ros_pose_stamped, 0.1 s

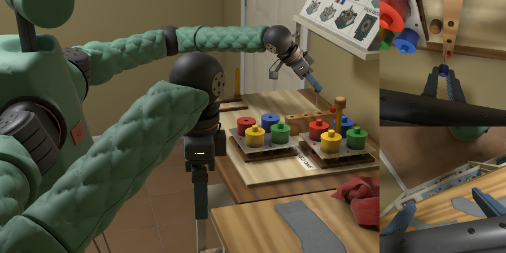R 447 -424 1124, 0 0 -100, 0 100 0, 110. L 846 357 1016, 64 2 -77, -3 100 0, 17. Base. Camera 436 -1180 1603, 0 91 -42, 100 -1 -4
right_pose: {position: {x: 0.4474, y: -0.4244, z: 1.1241}, orientation: {x: 0.000, y: -1.000, z: 0.000, w: 0.001}}
right_gripper: {position: 0.1100}
left_pose: {position: {x: 0.8463, y: 0.3565, z: 1.0158}, orientation: {x: -0.013, y: 0.940, z: 0.004, w: 0.342}}
left_gripper: {position: 0.0169}
base: {forward: 0.0000, left: 0.0000, turn_left: 0.000}

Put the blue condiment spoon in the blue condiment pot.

right_pose: {position: {x: 0.4474, y: -0.4246, z: 1.1240}, orientation: {x: 0.000, y: -1.000, z: 0.000, w: 0.001}}
left_pose: {position: {x: 0.7988, y: 0.3413, z: 1.0354}, orientation: {x: -0.009, y: 0.940, z: 0.003, w: 0.341}}
left_gripper: {position: 0.0090}
